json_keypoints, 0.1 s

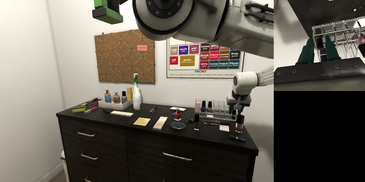R 908 -257 55, 50 0 -87, 0 100 0, 31. Base. Camera 16 -87 361, 88 43 -22, 43 -90 -5
{"arm": {"points": [848.3, -257.2, 159.3, 908.5, -282.0, 55.3, 908.4, -231.3, 55.6]}, "base": [0.0, 0.0, 0.000]}

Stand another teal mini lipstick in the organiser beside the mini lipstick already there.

{"arm": {"points": [848.3, -257.2, 159.4, 908.4, -283.5, 55.4, 908.4, -229.8, 55.7]}}
